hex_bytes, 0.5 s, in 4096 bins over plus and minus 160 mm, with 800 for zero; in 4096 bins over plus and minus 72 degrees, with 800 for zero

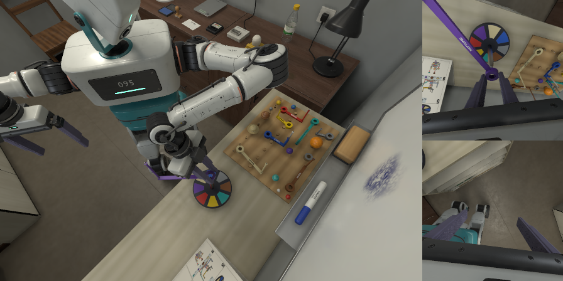R -494 511 262, 0 100 0, -98 0 -19, 128. L -29 600 191, 41 90 -16, 35 0 94, 30. Base. Camera 785, -4 88 47, 100 5 0

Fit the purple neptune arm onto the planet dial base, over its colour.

8008008008008008000008777ED8F37ED7FD7FAFFF800800800
